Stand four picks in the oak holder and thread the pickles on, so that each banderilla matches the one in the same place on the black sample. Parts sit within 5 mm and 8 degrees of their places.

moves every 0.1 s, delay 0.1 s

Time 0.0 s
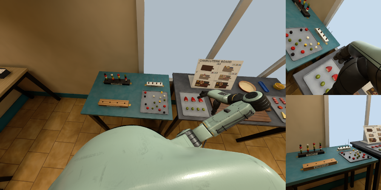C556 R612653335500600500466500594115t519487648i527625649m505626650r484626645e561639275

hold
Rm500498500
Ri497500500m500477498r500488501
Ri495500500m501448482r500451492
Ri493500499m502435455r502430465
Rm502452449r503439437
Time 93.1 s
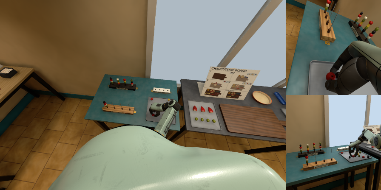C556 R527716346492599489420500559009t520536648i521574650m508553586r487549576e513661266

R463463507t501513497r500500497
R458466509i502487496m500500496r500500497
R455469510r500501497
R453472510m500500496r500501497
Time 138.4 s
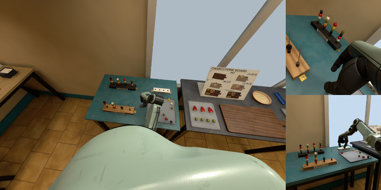C556 R507694361486599496468499595018t520530649i520582650m508552589r487549580e503664257

R551508503499498499500
R551508504
R551508504500499499500
R550509504500498499500
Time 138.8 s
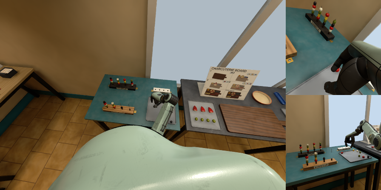C556 R530697362486599495465500594018t520530649i520582650m508552589r487549580e511662265

R550510504500498499500
R550511504500499499500
R549513503500499499500
R548515504500498499500
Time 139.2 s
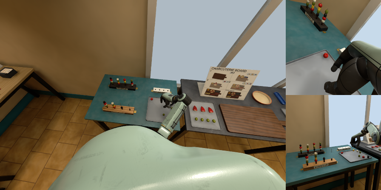C556 R553702364486599494462500593018t520530649i520582650m508552589r487549580e522658274

R546519504
R542522503
R532524502
R521523501
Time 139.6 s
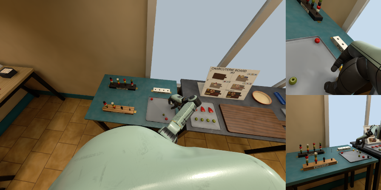C556 R572711366486599494461500592018t520530649i520582650m508552589r487549580e535651281

R510518500
R503512500
R500506500
hold
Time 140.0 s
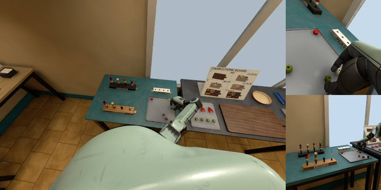C556 R576719366487599494461500592018t520530649i520582650m508552589r487549580e540648284

hold
hold
R499507501500499500500
R499513502
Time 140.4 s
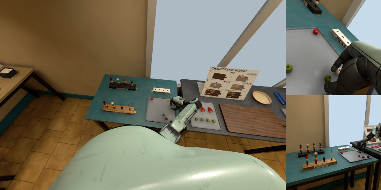C556 R576719366487599494461500592018t520530649i520582650m508552589r487549580e540648284

R499513502
R500510501501500499500
R500506499
hold
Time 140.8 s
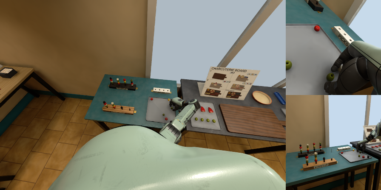C556 R576724366487599495460500592018t520530649i520582650m508552589r487549580e541647285

hold
hold
Rt500502500i500498500
R499501500t499506500i500495500
Rt499509500i500492500
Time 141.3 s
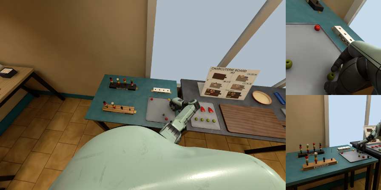C556 R576725366488599495460500592016t520531649i521581650m508552589r487549580e541647285

R500500500t500511500i501490500
Rt500502499i500497499
R500499500t501505498i501494498m500500498r500500498
R499494500t501510497i502490497m500500496r500500496
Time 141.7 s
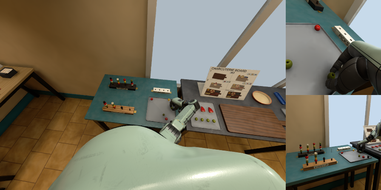C556 R576725366488599495460500592006t519538649i521574650m508552589r487549580e541647285

R498486500t501513497i502489497
R491476500t501512497m500500496r500500496
R481469500i501488497m500500496r500500497
R469469499m500500496r500500497
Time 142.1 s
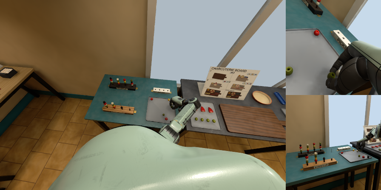C556 R573717366488599495460500592004t520540648i522573650m508552585r487549575e538649283

R459471499m500500496r500500497
R453476499
R450479499m500500496r500501497
R448481498
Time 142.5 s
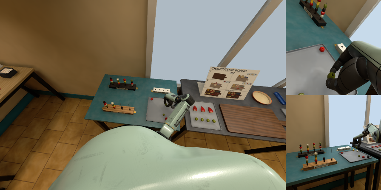C556 R555705366489599495460500592004t520540648i521573650m508552580r487549572e526656277

R447483498m500500497r499501497
R447484498m500501498
R447485499
R447486499m500501499r500502499
